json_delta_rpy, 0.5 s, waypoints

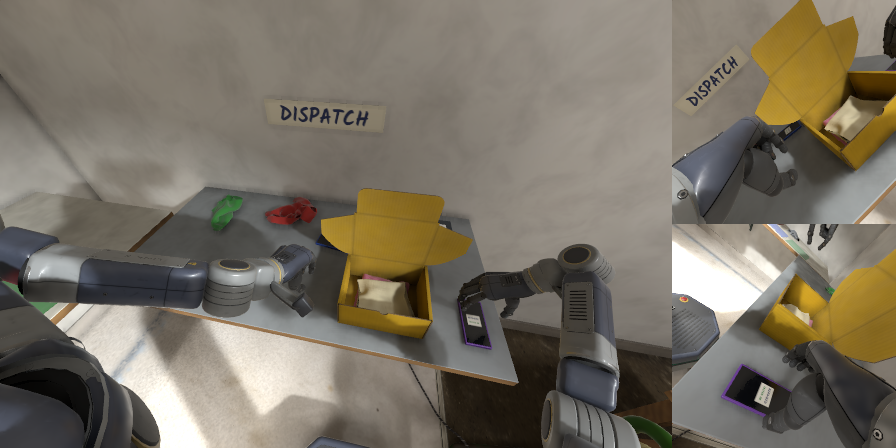R 501 -315 84, 0 0 -100, 9 100 0, 83, tips 15 -3 124, 21 95 125, 4 96 125, -12 97 122, -28 97 106. L 436 143 203, 23 -7 -97, -93 27 -24, 15, tips 15 -25 124, 16 -69 125, 6 -43 74, -10 -40 66, -21 -39 60. Base. Head 10 42. Camera 116 14 682, 73 13 -67, 17 -98 0

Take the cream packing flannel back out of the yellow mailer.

{"right": {"position": {"x": 2.0, "y": -2.6, "z": -68.9}, "rotation": {"roll": -0.2, "pitch": -0.1, "yaw": 3.3}, "thumb": {"thumb_x": 0.0, "thumb_y": 0.3, "thumb_z": -0.1}, "index": {"index_x": 0.0, "index_y": 0.1, "index_z": 0.0}, "middle": {"middle_x": -0.1, "middle_y": 0.3, "middle_z": 0.0}, "ring": {"ring_x": -0.1, "ring_y": 0.3, "ring_z": 0.1}, "little": {"little_x": 0.0, "little_y": 0.8, "little_z": -0.4}}, "left": {"position": {"x": -0.1, "y": 0.1, "z": 0.0}, "thumb": {"thumb_x": -0.1, "thumb_y": 0.0, "thumb_z": 0.0}, "index": {"index_x": -0.6, "index_y": -0.3, "index_z": -0.4}, "middle": {"middle_x": 0.0, "middle_y": -0.1, "middle_z": 0.2}, "ring": {"ring_x": 0.0, "ring_y": 0.0, "ring_z": -0.1}, "little": {"little_x": 0.2, "little_y": 0.1, "little_z": 0.1}}, "base": {"forward": 0.1, "left": 0.2, "turn_left": 0.0}}
